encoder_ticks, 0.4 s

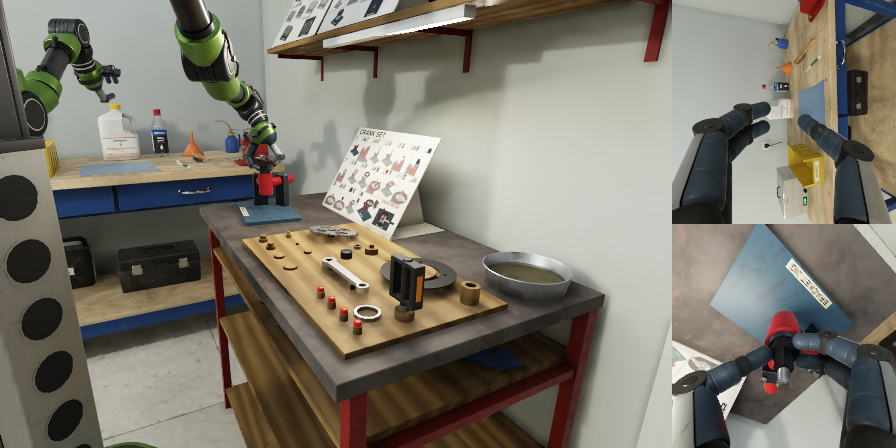R joints -19 44 38 -37 -98 -66, 668 -93 991, 1 0 -100, 9 100 0, 21, tips 0 -20 128, 12 17 129, -12 18 129. L joints 20 8 124 0 -99 0, 611 414 1241, 90 33 -30, -29 -10 -95, 30, tips 0 24 145, 12 -23 146, -12 -23 146. Torso joints 802. Base. Camera -504 -705 1223, 91 29 -30, 31 -95 1
1837,2548,2482,1631,929,1296,21,0,-20,128,12,17,129,-12,18,129,2276,2137,3459,2047,918,2046,30,0,24,145,12,-23,146,-12,-23,146,802,0,0,2048

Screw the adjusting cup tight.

1832,2503,2569,1603,970,1170,28,0,-25,129,12,21,129,-12,22,130,2276,2137,3459,2047,917,2046,30,0,24,145,12,-23,146,-12,-23,146,802,0,0,2048
